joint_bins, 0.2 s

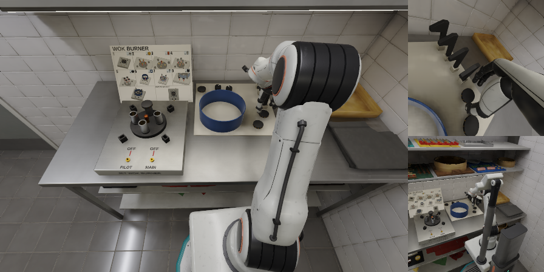R joints 13 25 101 -60 48 75, 656 -239 71, -1 1 -100, 38 -93 -1, 68, tips 22 22 177, 34 111 178, 9 111 178, -14 57 94, -30 55 84. Torso joints 512. Base. Camera 17 148 711, 60 -6 -80, -10 -100 0

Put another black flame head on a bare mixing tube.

128 130 129 126 126 132 127 128 128 128 128 128 128 128 128 128 128 128 128 128 128 128 128 128 128 128
